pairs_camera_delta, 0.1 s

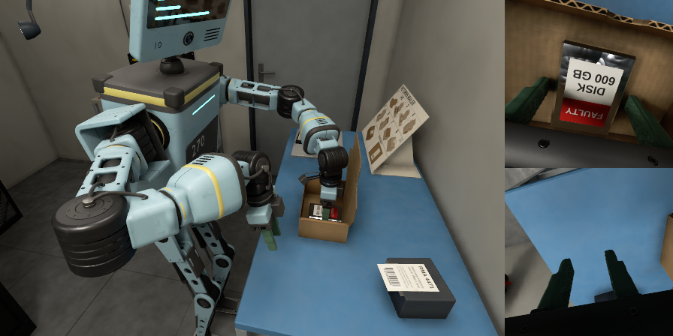R 54 174 696, 29 85 44, 26 -51 82, 40. L 252 147 967, 4 84 54, 26 -53 81, 94. Base. Camera 672, -4 -85 -53

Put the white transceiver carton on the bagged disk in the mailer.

R: position x=+0 y=+0 z=+0 | L: position x=-5 y=-40 z=-22 rotation rx=-0.1 ry=+0.0 rz=-0.1 | base forward=+0 left=+0 turn_left=+0.0
